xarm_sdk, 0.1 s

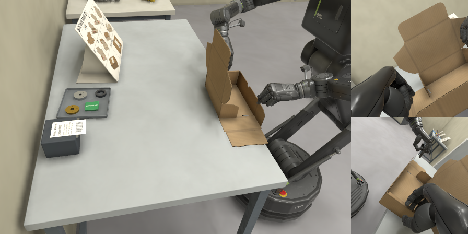R 401 -137 894, 0 3 -100, 5 100 3, 21, tips 15 29 124, 21 65 126, 4 65 125, -12 65 121, -27 67 109. L 377 163 909, 43 -28 -86, -87 12 -48, 0, tips 21 -44 80, 17 -48 124, 6 -44 74, -10 -40 66, -22 -38 59. Base. Camera 925 904 1551, -21 -73 -65, -97 24 4
right.set_servo_cartesian([400.7, -137.3, 893.7, 178.5, 0.0, 177.3])
right.set_gripper_position(182)
right.move_thumb(14.5, 29.4, 124.2)
right.move_index(21.4, 65.3, 125.6)
right.move_middle(4.2, 64.7, 125.1)
right.move_ring(-12.5, 65.2, 121.5)
right.move_little(-27.4, 67.1, 109.3)
left.set_servo_cartesian([377.2, 163.5, 909.2, -150.8, -10.8, -104.2])
left.set_gripper_position(0)
left.move_thumb(20.8, -43.7, 80.5)
left.move_index(17.2, -47.7, 124.5)
left.move_middle(6.1, -43.6, 74.3)
left.move_ring(-9.8, -40.4, 66.1)
left.move_little(-22.0, -38.3, 59.4)
base.move(0.0, 0.0, 0.0)

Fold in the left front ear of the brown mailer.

right.set_servo_cartesian([398.0, -139.4, 882.4, 179.9, -0.1, 177.4])
right.set_gripper_position(207)
right.move_thumb(14.7, 29.3, 124.2)
right.move_index(21.0, 71.1, 127.5)
right.move_middle(4.3, 64.2, 125.3)
right.move_ring(-12.5, 65.6, 121.5)
right.move_little(-27.2, 66.8, 109.3)
left.set_servo_cartesian([347.5, 187.7, 906.7, -151.2, -10.7, -108.6])
left.move_thumb(20.5, -43.9, 80.5)
left.move_index(16.5, -48.1, 124.7)
left.move_middle(6.5, -44.3, 75.0)
left.move_ring(-10.0, -39.7, 66.4)
base.move(-0.1, 0.0, 0.0)
